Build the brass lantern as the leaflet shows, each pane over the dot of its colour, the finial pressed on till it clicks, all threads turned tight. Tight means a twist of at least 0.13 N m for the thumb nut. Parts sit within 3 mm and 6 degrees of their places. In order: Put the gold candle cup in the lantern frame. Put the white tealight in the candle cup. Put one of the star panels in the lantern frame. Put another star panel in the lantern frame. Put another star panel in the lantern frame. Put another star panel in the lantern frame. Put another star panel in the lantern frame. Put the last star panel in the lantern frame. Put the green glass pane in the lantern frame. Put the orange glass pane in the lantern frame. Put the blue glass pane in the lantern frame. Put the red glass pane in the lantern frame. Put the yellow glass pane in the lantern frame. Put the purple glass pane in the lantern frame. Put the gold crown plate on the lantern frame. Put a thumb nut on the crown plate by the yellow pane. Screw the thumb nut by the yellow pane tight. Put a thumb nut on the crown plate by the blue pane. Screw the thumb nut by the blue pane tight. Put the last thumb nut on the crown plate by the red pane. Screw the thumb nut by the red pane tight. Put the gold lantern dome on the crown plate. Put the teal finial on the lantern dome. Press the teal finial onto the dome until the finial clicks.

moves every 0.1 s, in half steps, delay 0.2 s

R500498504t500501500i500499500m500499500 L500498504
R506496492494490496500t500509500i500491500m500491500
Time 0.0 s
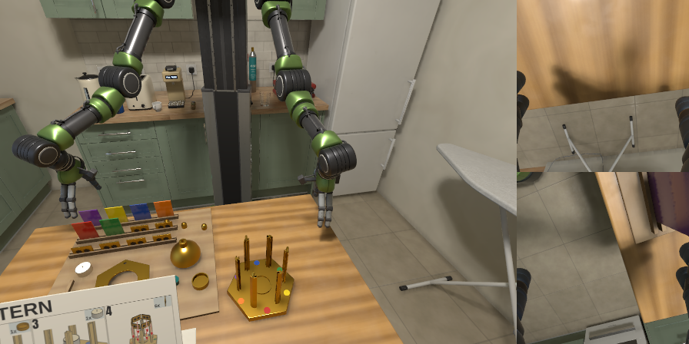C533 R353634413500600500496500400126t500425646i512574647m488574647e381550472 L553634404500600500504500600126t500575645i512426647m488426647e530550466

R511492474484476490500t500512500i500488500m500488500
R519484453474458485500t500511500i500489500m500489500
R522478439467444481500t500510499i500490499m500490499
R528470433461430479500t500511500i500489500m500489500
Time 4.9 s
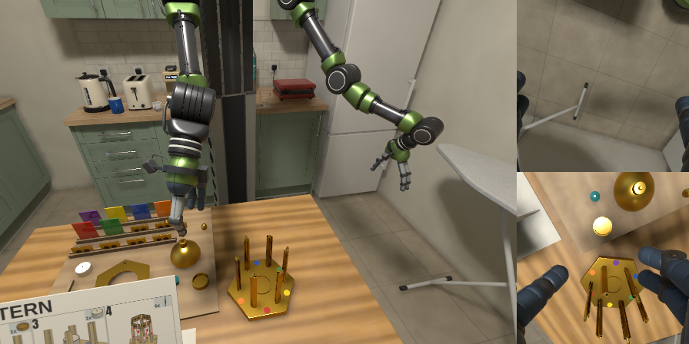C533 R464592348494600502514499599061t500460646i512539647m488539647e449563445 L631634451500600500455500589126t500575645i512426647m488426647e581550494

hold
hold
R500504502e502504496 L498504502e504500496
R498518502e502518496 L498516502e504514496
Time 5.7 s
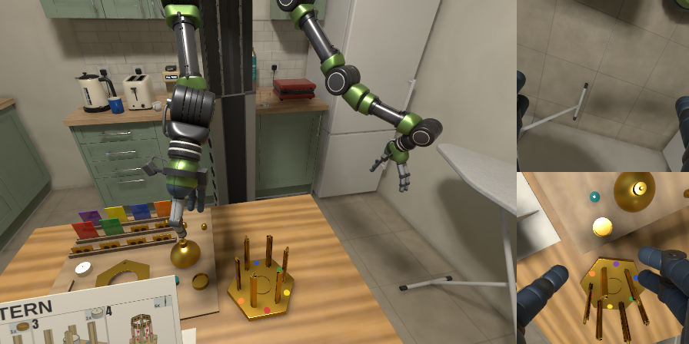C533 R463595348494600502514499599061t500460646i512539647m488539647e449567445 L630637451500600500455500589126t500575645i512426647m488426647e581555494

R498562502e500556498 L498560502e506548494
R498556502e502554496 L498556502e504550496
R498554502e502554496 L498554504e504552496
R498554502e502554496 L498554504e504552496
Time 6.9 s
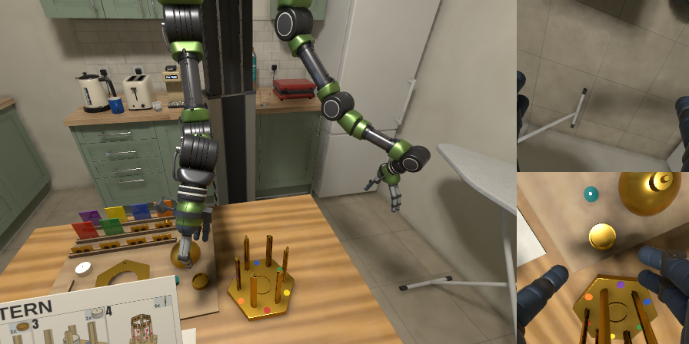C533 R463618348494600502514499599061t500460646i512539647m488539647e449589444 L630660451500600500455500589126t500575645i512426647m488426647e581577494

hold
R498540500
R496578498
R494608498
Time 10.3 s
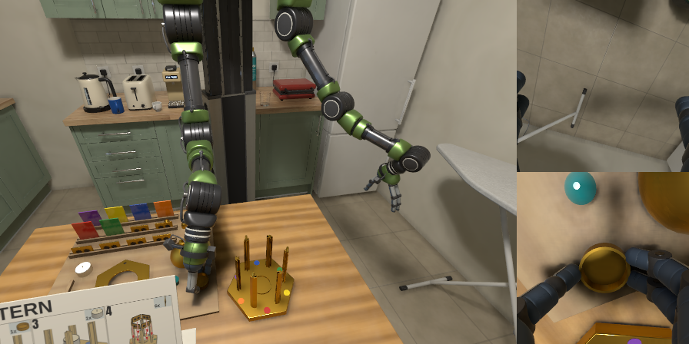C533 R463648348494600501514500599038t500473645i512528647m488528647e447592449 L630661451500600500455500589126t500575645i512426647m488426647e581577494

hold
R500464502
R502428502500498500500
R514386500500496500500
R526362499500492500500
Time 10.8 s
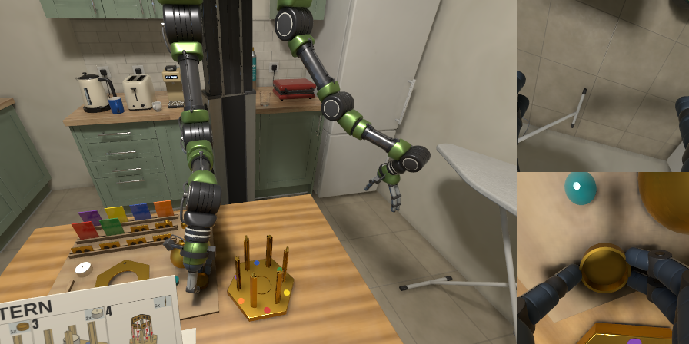C533 R463646348494600501514500599037t500473645i512527647m488528647e447592449 L630660451500600500455500589126t500575645i512426647m488426647e581577494

R550352497500486500500
R572356496500482500500 L498498502
R600376495500474500500
R622398493500470500500
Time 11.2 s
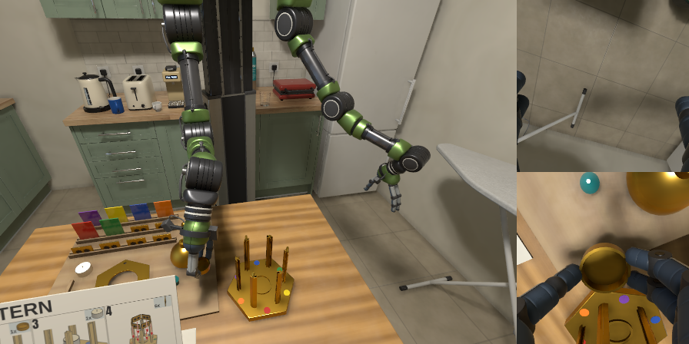C533 R466629347494600500510500599037t500473645i512527647m488527647e449590447 L630660451500600500455500589126t500575645i512426647m488426647e581577494

R640428492500466500500
R646454490500466500500
R632486495500470500500
R606506495500476500500
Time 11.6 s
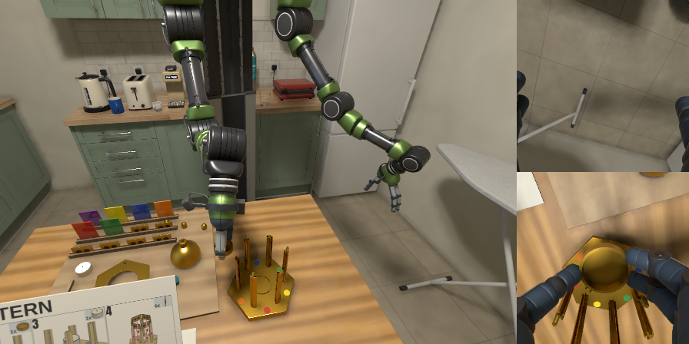C533 R487610346494600499493500600037t500473645i512527647m488527647e459583439 L630660451500600500455500589126t500575645i512426647m488426647e581577494

R566514498500484498500
hold
hold
hold
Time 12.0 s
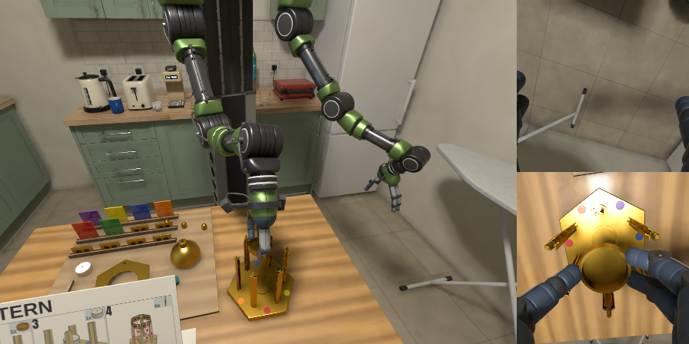C533 R503611345494600499480500598037t500473645i512527647m488527647e465580437 L630661451500600500455500589126t500575645i512426647m488426647e581577494

hold
hold
R498498502
R498502502
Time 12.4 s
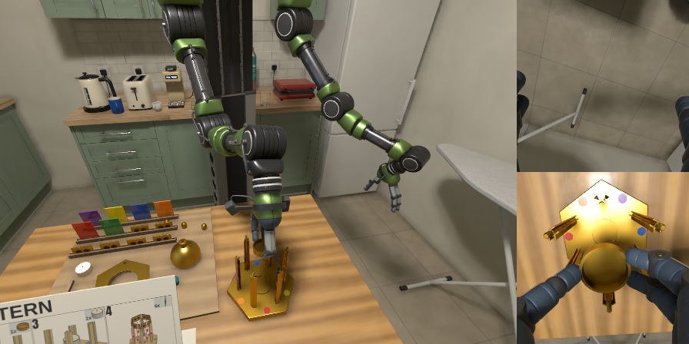C533 R504611345495600499479500598037t500473645i512527647m488527647e465580437 L630661451500600500455500589126t500575645i512426647m488426647e581577494

R498524502504500500500
R498550502506500502500
R498582502
R498602502
R498616504
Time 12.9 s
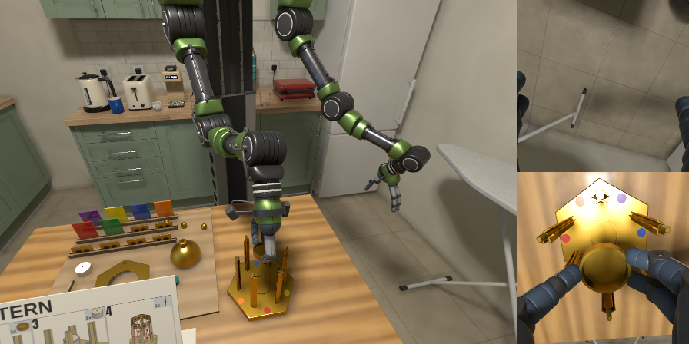C533 R504617345494600501479498598037t500473645i512527647m488527647e465580437 L630661451500600500455500589126t500575645i512426647m488426647e581577494

R498618504
R498606504
R498588502
R498558502
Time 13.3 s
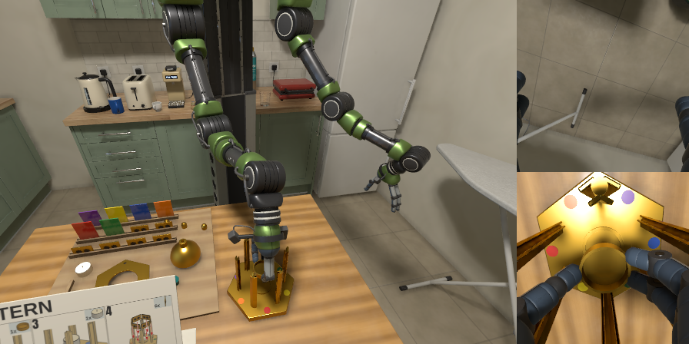C533 R504636345494600502479497598037t500473645i512527647m488527647e464582438 L630661451500600500455500589126t500575645i512426647m488426647e581577494

hold
hold
hold
hold
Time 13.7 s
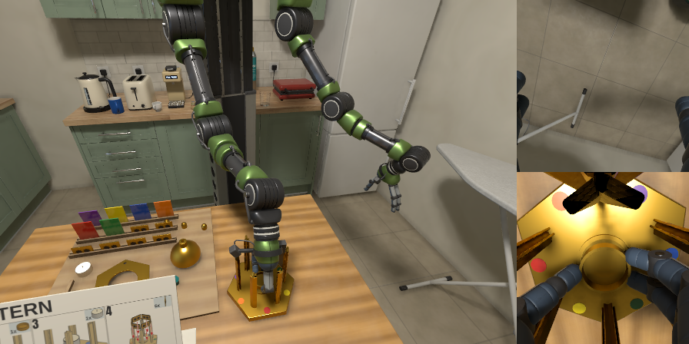C533 R504643345494600501479497598037t500473645i512527647m488527647e464582438 L630661451500600500455500589126t500575645i512426647m488426647e581577494

hold
R496500502
R496504502
R496508502
R498510502
R498508502
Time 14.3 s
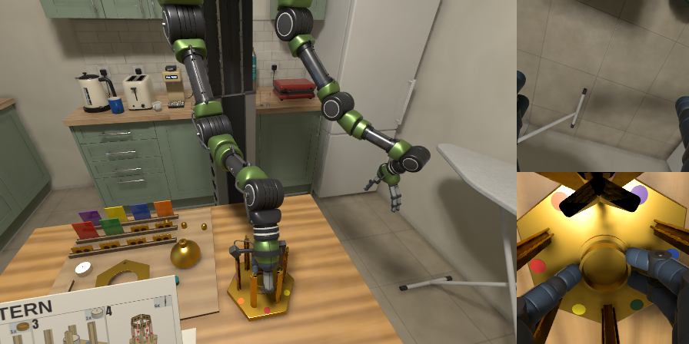C533 R504644345494600501479497598037t500473645i512527647m488527647e464582439 L630661451500600500455500589126t500575645i512426647m488426647e581577494

R498506502
R498504502
hold
hold
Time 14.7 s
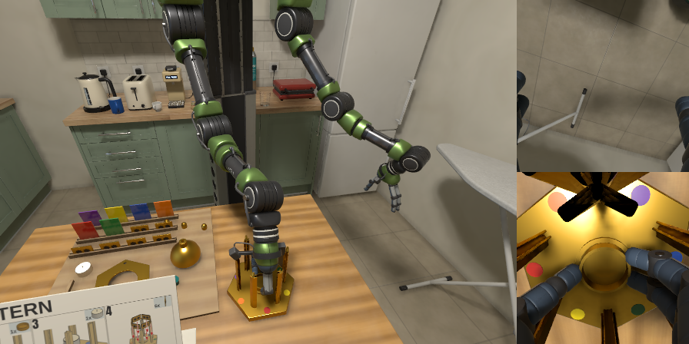C533 R504645345494600501479497598037t500473645i512527647m488527647e464582439 L630661451500600500455500589126t500575645i512426647m488426647e581577494

hold
Rt500506499i500494499m500494499
Rt500501500i500499500m500500501
Rt500499500i500502500m500502500
Rt500498500i500503500m500503500
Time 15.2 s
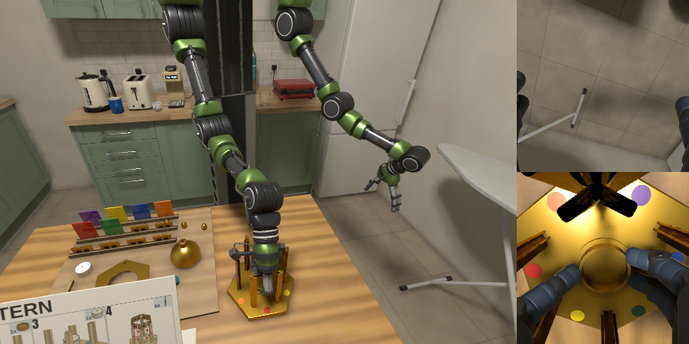C533 R504646345494600501479497598039t500472645i512528647m488528647e464582438 L630661451500600500455500589126t500575645i512426647m488426647e581577494

Rt500497500i500504500m500504500
Rm500503500
Rt500497500i500501500m500501500
hold
Rt500498500
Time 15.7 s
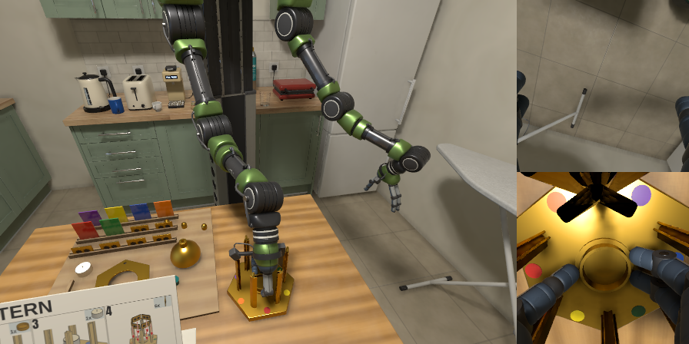C533 R504646345494600501479497598046t500469645i512532647m488532647e464582439 L630661451500600500455500589126t500575645i512426647m488426647e581577494

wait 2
R498468502
R498436502
R500404500
R498388502
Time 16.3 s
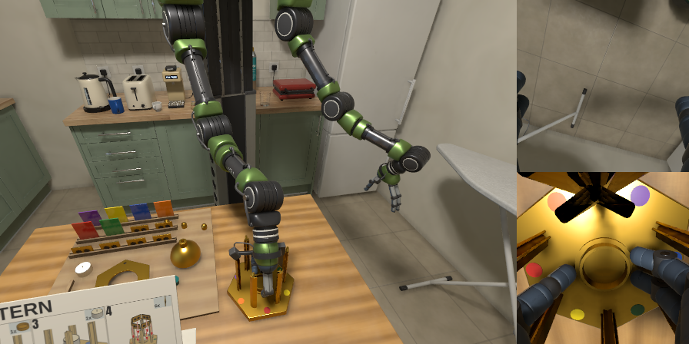C533 R504644345494600501479497598048t500467645i512532647m488532647e464582439 L630661451500600500455500589126t500575645i512426647m488426647e581577494

R498380502
R494378502500502500500t500497500i500503500m500503500
R480380503500506500500
R458386505500510500500t500497500
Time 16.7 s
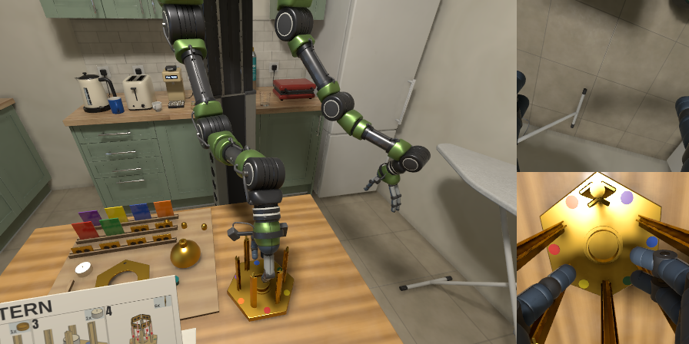C533 R504624345494600501480498598048t500467645i512532647m488532647e464581438 L630661451500600500455500589126t500575645i512426647m488426647e581577494

R418410508500520498500
R378440513500530498500
R350472516500538498500
R336494516500542498500
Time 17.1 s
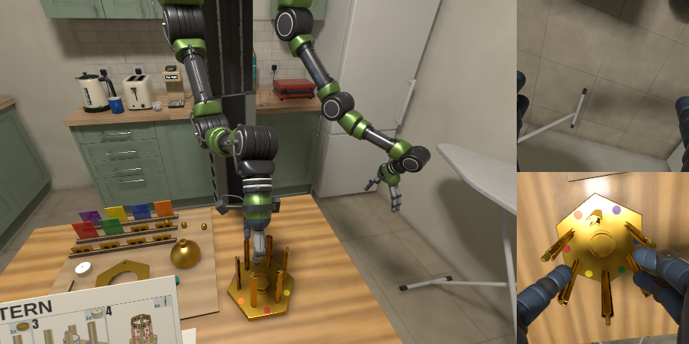C533 R494609346495600501488498599053t500464645i512534647m488534647e461582437 L630661451500600500455500589126t500575645i512426647m488426647e581577494

R334510516500544498500
R334518518500546498500
R334524518500546498500
R334528516498546500500
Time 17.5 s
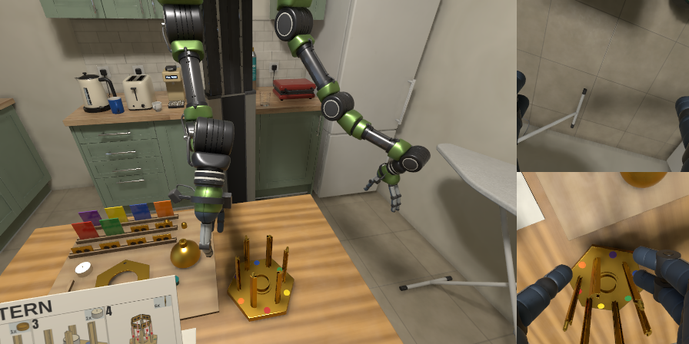C533 R468609348497600502512499599054t500464645i512534647m488534647e451587441 L630660451500600500455500589126t500575645i512426647m488426647e581577494

R336534516498546500500
R336538518498548500500
R338538518498548500500
R338542518498548500500
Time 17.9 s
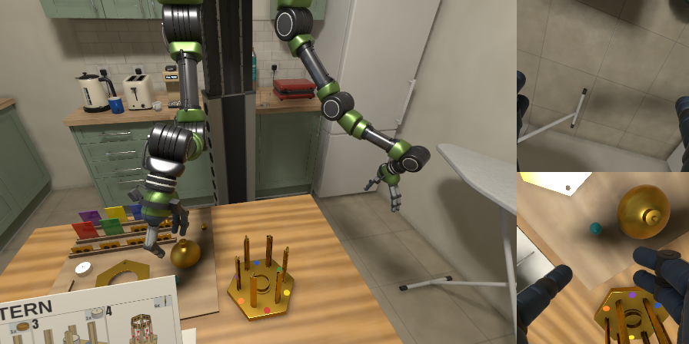C533 R442614350498600502537499593054t500464645i512534647m488534647e442591446 L630660451500600500455500589126t500575645i512426647m488426647e581577494

R340544516498546500500
R340548518498546500500
R342550518498546500500
R342552518498546500500
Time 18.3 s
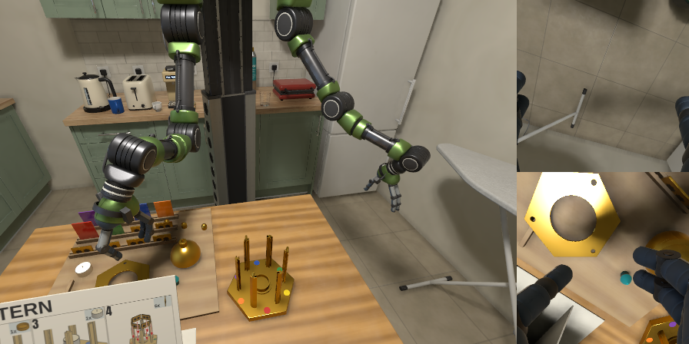C533 R417621352499600501559499580054t500464645i512534647m488534647e434592448 L630660451500600500455500589126t500575645i512426647m488426647e581577494

R344556516498544500500
R352560516498542500500
R374560515498536500500
R404554513498528500500
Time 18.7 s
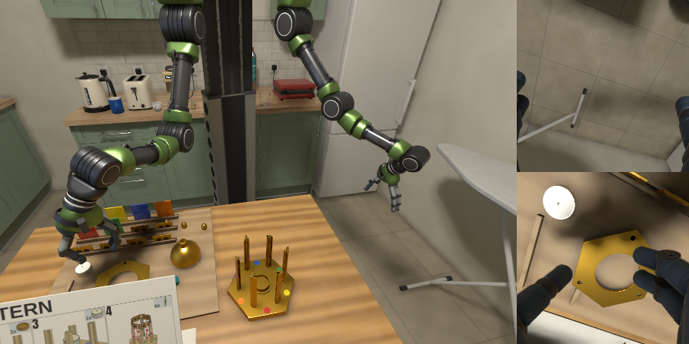C533 R392630354500600501577499563054t500464645i512534647m488534647e426591448 L630660451500600500455500589126t500575645i512426647m488426647e581577494

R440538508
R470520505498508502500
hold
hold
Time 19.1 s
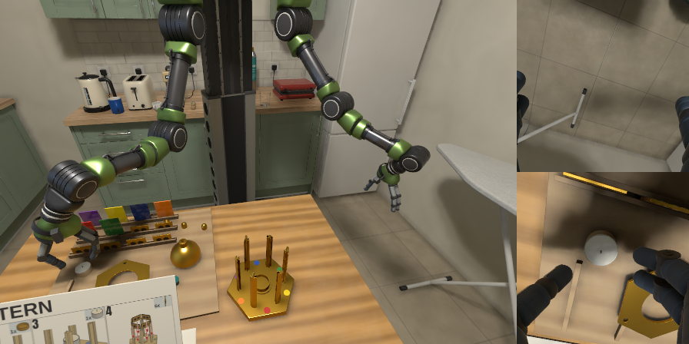C533 R380638355501600500584499554054t500464645i512534647m488534647e422590447 L630660451500600500455500589126t500575645i512426647m488426647e581577494

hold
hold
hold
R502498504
